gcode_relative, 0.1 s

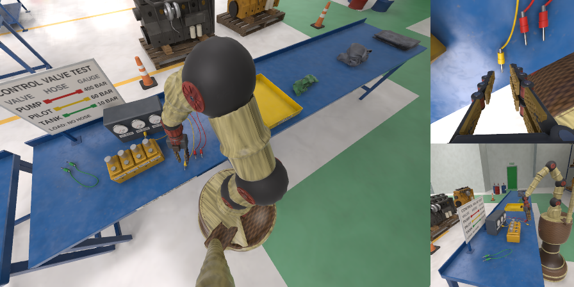R 367 22 88, -14 14 -98, -74 -67 1, 30. Base. Camera 20 142 823, 33 -37 -87, -74 -67 0

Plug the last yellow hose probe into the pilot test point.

G91 G1 X0.6 Y-0.7 Z-1.8 A0.0 B0.0 C0.4 S30.3
